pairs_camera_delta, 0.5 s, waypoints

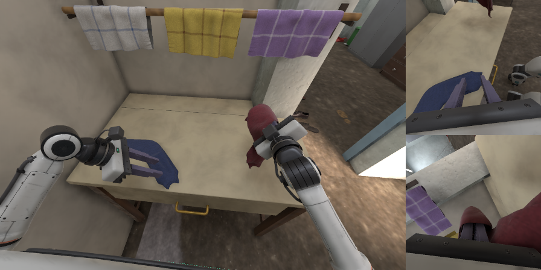R 208 -78 535, -1 -63 78, -62 61 48, 5. L -159 110 516, 52 37 77, 41 69 -60, 44. Base. Head 6 49. Camera 1339, 0 -66 -75

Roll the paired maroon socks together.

R: position x=-29 y=+30 z=+26 rotation rx=-7.8 ry=-0.1 rz=+2.0 grip=-1 | L: position x=+0 y=+0 z=+0 | base forward=+0 left=+0 turn_left=+0.0
